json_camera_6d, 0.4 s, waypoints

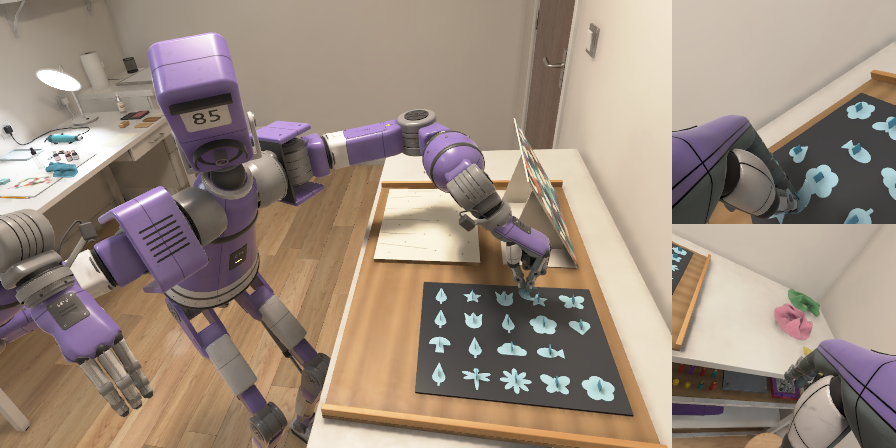R -297 204 616, 13 82 55, 74 29 -61, 96, tips 15 -12 123, 21 106 124, 4 106 125, -13 107 122. L 372 117 872, 13 90 41, -92 -4 39, 0, tips 15 -40 125, 17 -52 126, 6 -44 65, -10 -42 58. Camera 1587, -13 -82 -55
{"right": {"position": [-0.297, 0.204, 0.616], "rotation": [0.660, -0.486, 0.573, 0.740, 0.293, -0.605], "gripper": 0.096, "thumb": [0.015, -0.012, 0.123], "index": [0.021, 0.106, 0.124], "middle": [0.004, 0.106, 0.125], "ring": [-0.013, 0.107, 0.122]}, "left": {"position": [0.372, 0.117, 0.872], "rotation": [-0.374, 0.430, -0.822, -0.918, -0.044, 0.395], "gripper": 0.000, "thumb": [0.015, -0.040, 0.125], "index": [0.017, -0.052, 0.126], "middle": [0.006, -0.044, 0.065], "ring": [-0.010, -0.042, 0.058]}}

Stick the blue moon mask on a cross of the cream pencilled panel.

{"right": {"position": [-0.297, 0.203, 0.616], "rotation": [0.660, -0.485, 0.574, 0.740, 0.292, -0.606], "gripper": 0.096, "thumb": [0.015, -0.012, 0.123], "index": [0.021, 0.106, 0.124], "middle": [0.004, 0.106, 0.125], "ring": [-0.013, 0.107, 0.122]}, "left": {"position": [0.325, 0.033, 1.011], "rotation": [-0.681, 0.350, -0.643, -0.730, -0.250, 0.637], "gripper": 0.000, "thumb": [0.016, -0.049, 0.123], "index": [0.017, -0.047, 0.124], "middle": [0.006, -0.045, 0.066], "ring": [-0.010, -0.042, 0.058]}}
